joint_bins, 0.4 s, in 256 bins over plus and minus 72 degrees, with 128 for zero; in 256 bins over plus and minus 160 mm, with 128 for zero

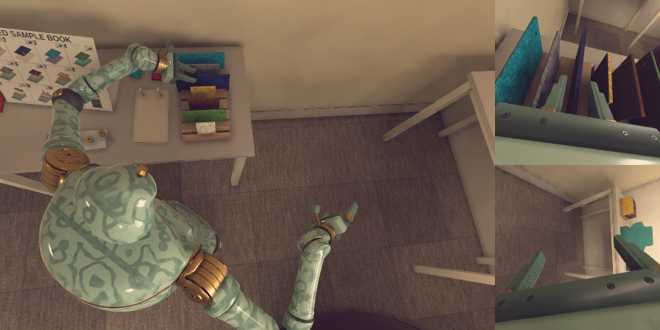R joints -21 70 35 128 -159 71 -54, 478 -488 204, 82 -21 -53, 46 -30 84, 110. L joints 52 54 -40 91 -104 59 -48, 607 263 130, 54 -62 -56, -75 -66 1, 34. Torso joints 335. Base. Camera 166 -213 1102, 27 8 -96, 59 -80 10

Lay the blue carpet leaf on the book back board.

128 128 128 128 128 128 128 255 127 127 127 127 127 126 129 79 128 128 128 128
